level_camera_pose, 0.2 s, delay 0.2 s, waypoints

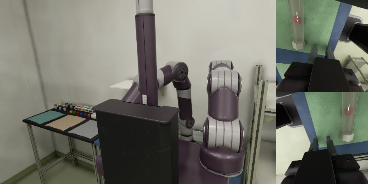R 343 635 777, 0 100 1, 52 -1 86, 31. L 222 632 853, 0 100 0, -51 0 -86, 29. Base. Camera 1480, -2 27 96, 100 6 0
R586659444500600501552499586031 L555658463500600500449500414029 B500500500

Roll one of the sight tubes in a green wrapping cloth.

R586661445500600501552499585031 L556660464500600501449501414029
